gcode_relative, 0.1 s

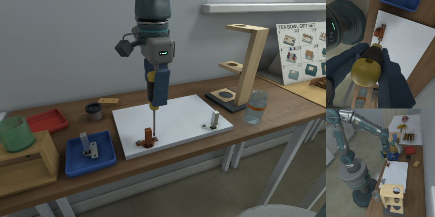R 446 25 161, 0 0 -100, 99 -16 0, 26. Base. Camera 88 210 378, 73 -43 -53, -50 -86 1

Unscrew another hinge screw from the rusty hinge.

G91 G1 X-0.1 Y-0.5 Z-1.4 A0.1 B-0.1 C-1.4 S18.5
